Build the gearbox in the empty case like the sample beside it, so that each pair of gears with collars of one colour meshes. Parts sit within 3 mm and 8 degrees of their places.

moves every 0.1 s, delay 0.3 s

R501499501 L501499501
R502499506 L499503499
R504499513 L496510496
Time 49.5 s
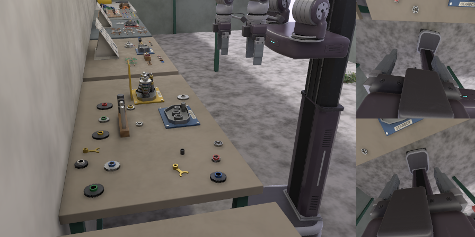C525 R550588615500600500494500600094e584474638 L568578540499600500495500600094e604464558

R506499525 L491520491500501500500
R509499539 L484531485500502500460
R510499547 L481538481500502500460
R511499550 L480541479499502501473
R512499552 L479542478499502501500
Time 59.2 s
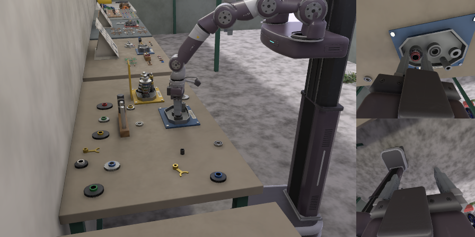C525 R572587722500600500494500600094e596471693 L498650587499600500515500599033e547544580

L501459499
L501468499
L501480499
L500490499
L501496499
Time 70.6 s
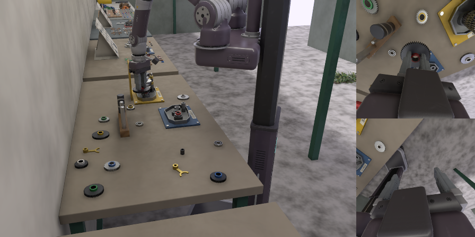C525 R541587706500600500533500594094e552471669 L458630611499600500562500578024e479510591

L549509485500506499500
L547511486499506500500
L541514487499505500500
L528514491500503499500
L514512496501502499500
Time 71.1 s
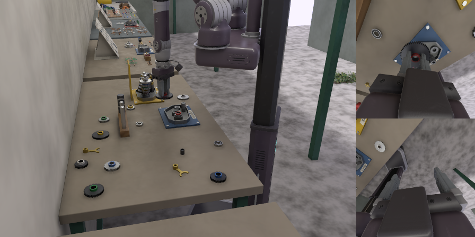C525 R541587706500600500533500594094e552471669 L485636604500600500572500570024e489509596

L506507497
L501501498500500500500
hold
hold
L501504500500501500500
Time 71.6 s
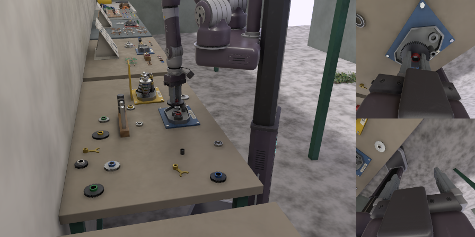C525 R541587706500600500533500594094e552471669 L496642601500600500575500566024e496515600

L502508500
L502508499
L500507499
L500512499
L500516499
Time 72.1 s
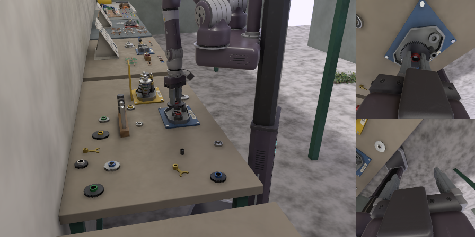C525 R541587706500600500533500594094e552471669 L496645601500600500575500566024e496517601

L501512499
L501507499
hold
hold
L500500499500500500510
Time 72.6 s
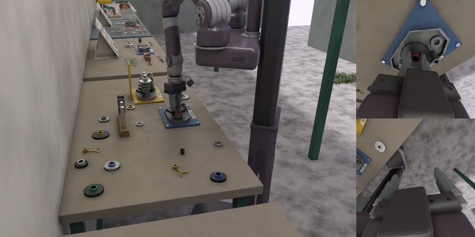C525 R541587706500600500533500594094e552471669 L496652601500600500575500566024e495524602

L500500499500500500508
hold
hold
L500499498
L500493499
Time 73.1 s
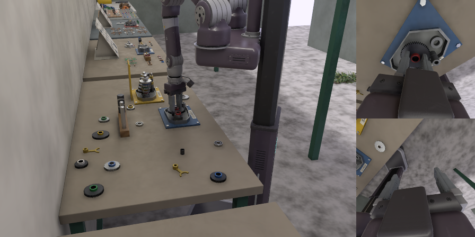C525 R541587706500600500533500594094e552471669 L496652601500600500575500566033e495525602

L498486499
L490481496500502500500
L478479493500503500490
L466481490500504500500
L456485489500505500500
L452488488500505500500
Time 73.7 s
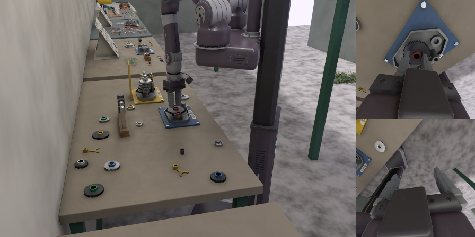C525 R541587706500600500533500594094e552471669 L494647601500600500576500565033e494520600

L451490487500505500500
L451490488500506500500
L451490488500506500500
L450491487500505501500
L450491486500505501500
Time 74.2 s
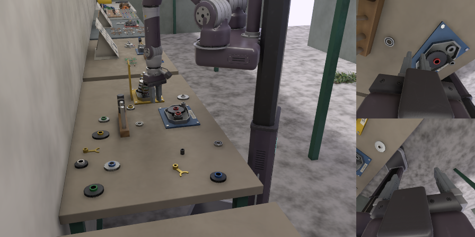C525 R541587706500600500533500594094e552471669 L471639594500600500581500558023e479513587

L452493487500505500500
L457496489500505500500
L471501492500504501500
L485505495
L494504497
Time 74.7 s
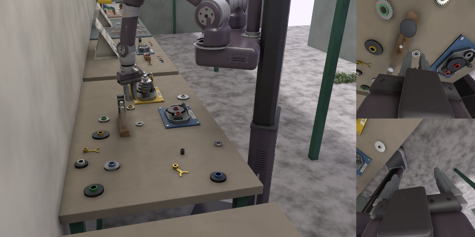C525 R541587706500600500533500594094e552471669 L444634588501600500587499549023e468513575

hold
hold
hold
L502505500
L503511500
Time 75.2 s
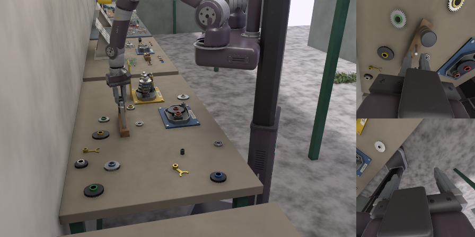C525 R541587706500600500533500594094e552471669 L435636585500600500589500546023e464517572

L502518500
L501521499
L501517499
L501511499
L501505499
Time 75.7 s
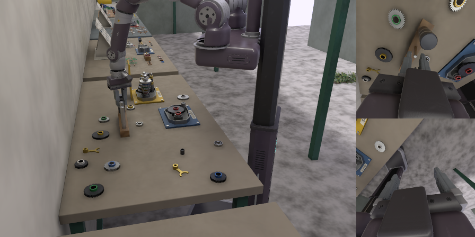C525 R541587706500600500533500594094e552471669 L435641586500600500589500546023e464521573

hold
hold
L500499499500500500477
hold
hold
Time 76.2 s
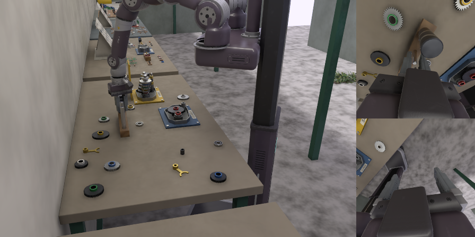C525 R541587706500600500533500594094e552471669 L435646586500600500589500546023e463526573

hold
hold
hold
L501493499
L501485499
L502477499
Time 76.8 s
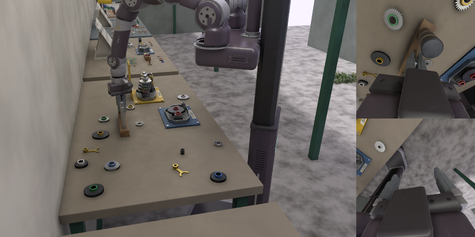C525 R541587706500600500533500594094e552471669 L435646586500600500589500546009e463526573

L504473500
L513475504500502500500
L525480508500503500500
L536485512500504500500
L544490514500505499500
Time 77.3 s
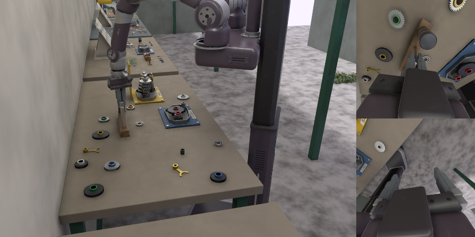C525 R541587706500600500533500594094e552471669 L436637586500600500589500546009e465518573

L547493515500505499500
L547495515500505499500
L548496515500505499500
L548496515500505499500
L548496516500505499500
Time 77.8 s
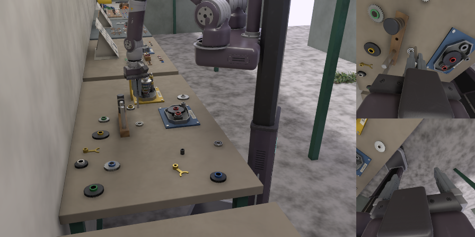C525 R541587706500600500533500594094e552471669 L455630593499600500592501539009e475507580

L549497516501506500500
L548497515501506500500
Re500500501 L547497515500505499500e537497516
Re500500502 L545498514500505499500e539499512
L541500514500504500500e534501511
